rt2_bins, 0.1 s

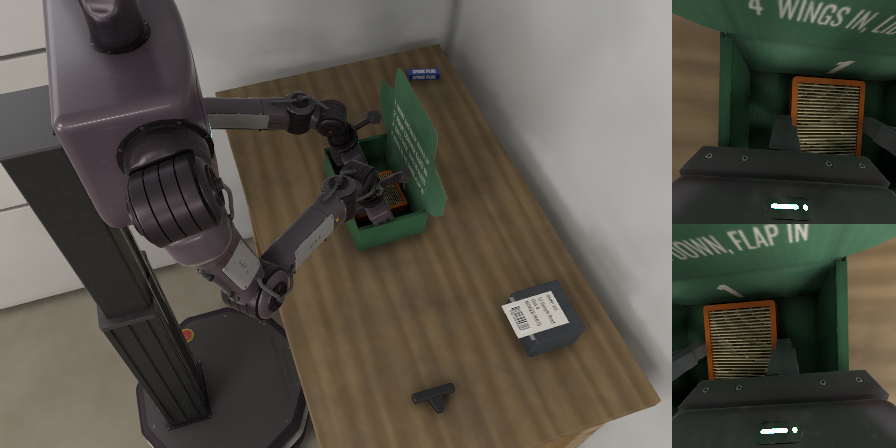R 487 46 33, 37 13 -92, 6 -99 -12, 0. L 485 178 32, 37 -11 -92, -3 -99 11, 0. Base. Camera 122 -736 1235, 17 54 -82, 95 -30 0

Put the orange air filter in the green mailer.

0 128 125 127 128 128 128 255 128 131 128 128 128 128 255 128 128 128
